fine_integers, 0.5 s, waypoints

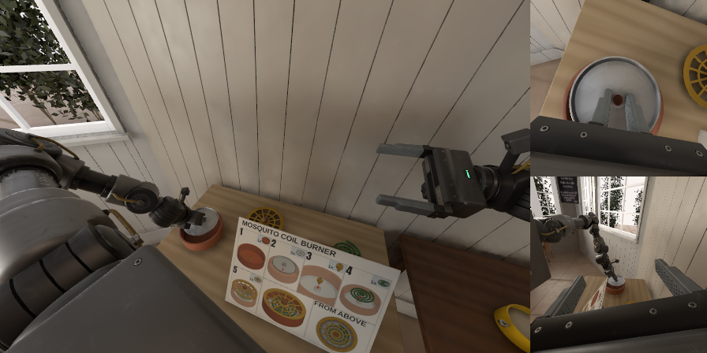R 462 8 488, -23 97 -7, 92 24 30, 110. L 346 528 89, 50 17 -85, 32 -95 0, 23. Camera 120 47 694, 64 43 -64, 56 -83 0
46228,823,48838,-8821,-15641,-12268,11000,34566,52787,8918,-28948,-4773,-8342,2277

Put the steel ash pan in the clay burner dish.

46305,931,48778,-8825,-15645,-12267,11000,33704,52495,4869,-28889,-4933,-8309,0
